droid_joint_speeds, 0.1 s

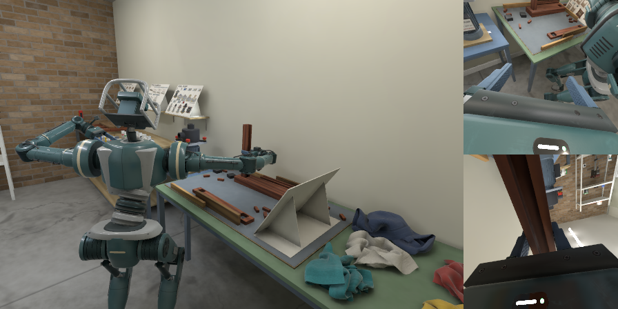R joints 114 94 -121 63 3 71 -97, 457 -568 220, 75 66 -1, -66 75 0, 42. L joints 96 83 -75 106 150 -83 -61, 362 258 281, -3 -86 -51, -100 4 -1, 110. Torso joints 234. Base. Camera -1087 -417 620, 96 -4 -26, -3 -100 3

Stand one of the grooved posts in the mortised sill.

[-0.01, 0.00, -0.01, 0.00, 0.03, 0.00, -0.03, 0.71, 0.00, 0.00, 0.00, 0.00, 0.00, 0.00, 0.00, 0.00, 0.000, 0.000, 0.000, 0.00]
